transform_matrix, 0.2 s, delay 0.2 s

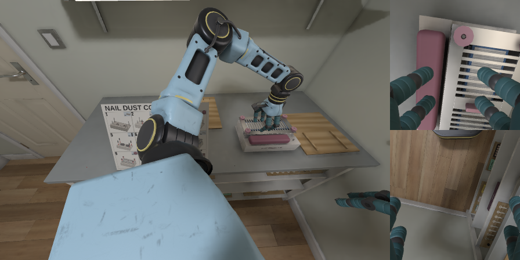R 410 -22 275, 0 0 -100, 0 100 0, 112, tips 19 -66 131, 19 66 131, -19 66 131, -19 -66 131. L 503 379 140, 0 -1 -100, 14 99 0, 46, tips 18 31 131, 19 -31 131, -19 -31 131, -19 31 131. Base. Head 72 49. Camera 77 76 578, 20 63 -75, 95 -30 0
right matrix: -1.000 0.000 -0.002 0.410 0.000 1.000 0.000 -0.022 0.002 0.000 -1.000 0.275; gripper: 0.112; thumb: 0.019 -0.066 0.131; index: 0.019 0.066 0.131; middle: -0.019 0.066 0.131; ring: -0.019 -0.066 0.131
left matrix: -0.991 0.135 0.003 0.503 0.135 0.991 -0.005 0.379 -0.004 -0.005 -1.000 0.140; gripper: 0.046; thumb: 0.018 0.031 0.131; index: 0.019 -0.031 0.131; middle: -0.019 -0.031 0.131; ring: -0.019 0.031 0.131
base: 0.000 0.000 0.000
head: 1.262 0.851

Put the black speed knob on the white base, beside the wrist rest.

right matrix: -1.000 0.000 -0.003 0.411 0.000 1.000 0.000 -0.021 0.003 0.000 -1.000 0.275
left matrix: -0.996 0.091 0.005 0.489 0.091 0.996 0.003 0.402 -0.005 0.003 -1.000 0.137; thumb: 0.018 0.032 0.131
